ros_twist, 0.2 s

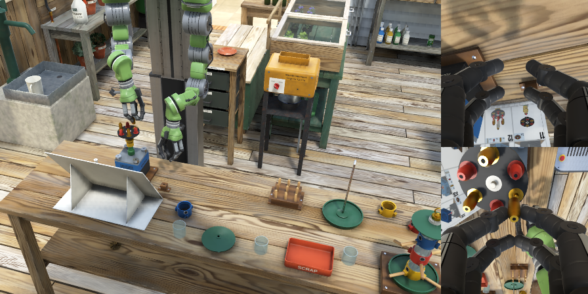R 488 59 303, 1 20 -98, -100 -1 -1, 10, tips 18 -13 146, 18 13 147, -18 6 144, -18 -6 144. L 454 183 101, 21 -6 -97, 26 97 0, 24, tips 18 20 147, 18 -20 146, -18 -20 146, -18 20 147. Base. Camera 1894 824 1270, -78 -22 -58, -28 96 1

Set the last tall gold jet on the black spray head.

right_twist: {linear: {x: -0.009, y: 0.004, z: -0.004}, angular: {x: 0.00, y: 0.01, z: -0.02}}
right_gripper: {position: 0.000}
right_thumb: {thumb_x: 0.000, thumb_y: 0.000, thumb_z: 0.000}
right_index: {index_x: 0.000, index_y: 0.000, index_z: 0.000}
right_middle: {middle_x: 0.000, middle_y: 0.000, middle_z: 0.000}
right_ring: {ring_x: 0.000, ring_y: 0.000, ring_z: 0.000}
left_twist: {linear: {x: 0.000, y: 0.000, z: 0.000}, angular: {x: 0.00, y: 0.00, z: 0.00}}
left_gripper: {position: 0.024}
left_thumb: {thumb_x: 0.000, thumb_y: 0.000, thumb_z: 0.000}
left_index: {index_x: 0.000, index_y: 0.000, index_z: 0.000}
left_middle: {middle_x: 0.000, middle_y: 0.000, middle_z: 0.000}
left_ring: {ring_x: 0.000, ring_y: 0.000, ring_z: 0.000}
cmd_vel: {linear: {x: 0.000, y: 0.000}, angular: {z: 0.00}}
